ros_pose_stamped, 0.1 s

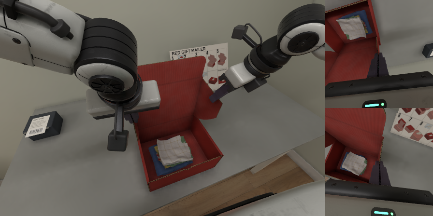R 428 -293 284, 41 11 -91, 25 -97 0, 2. L 410 -8 286, 43 -1 -91, 4 100 0, 2. Base. Head -16 46. Camera 148 -22 587, 67 -19 -72, -28 -96 0
right_pose: {position: {x: 0.4276, y: -0.2928, z: 0.2842}, orientation: {x: -0.968, y: -0.124, z: -0.215, w: 0.027}}
right_gripper: {position: 0.0019}
left_pose: {position: {x: 0.4103, y: -0.0075, z: 0.2858}, orientation: {x: 0.019, y: 0.976, z: -0.003, w: 0.218}}
left_gripper: {position: 0.0019}
base: {forward: 0.0000, left: 0.0000, turn_left: 0.000}
head: {pan: -0.280, tilt: 0.801}

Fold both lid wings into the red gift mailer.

right_pose: {position: {x: 0.4260, y: -0.2868, z: 0.2842}, orientation: {x: -0.973, y: -0.086, z: -0.215, w: 0.019}}
right_gripper: {position: 0.0000}
left_pose: {position: {x: 0.4105, y: -0.0186, z: 0.2858}, orientation: {x: -0.045, y: 0.975, z: 0.011, w: 0.218}}
left_gripper: {position: 0.0000}
base: {forward: -0.0001, left: 0.0000, turn_left: 0.000}
